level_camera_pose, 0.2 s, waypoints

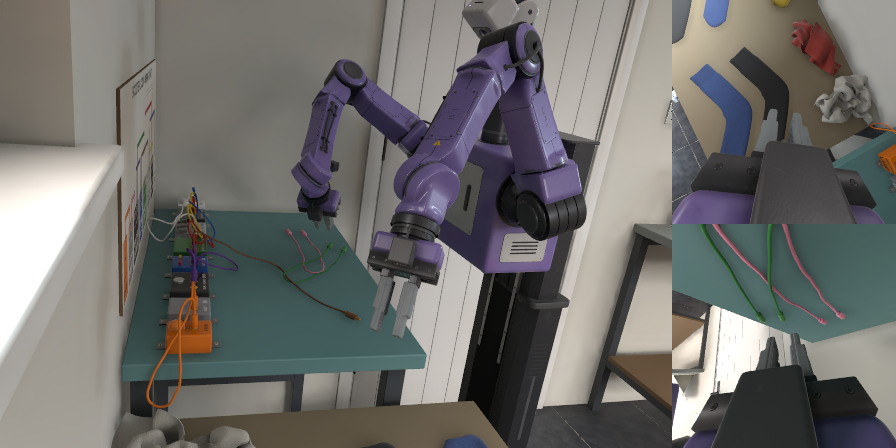R 17 439 1359, 20 75 63, -96 2 27, 20. L 110 356 678, -20 84 -51, -93 1 37, 20. Base. Camera 1349, 3 31 95, 99 -11 0
R504610590520575563404502527020 L527589420480584449407501537020 B500500500

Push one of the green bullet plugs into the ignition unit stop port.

R507617593518570569403502522020
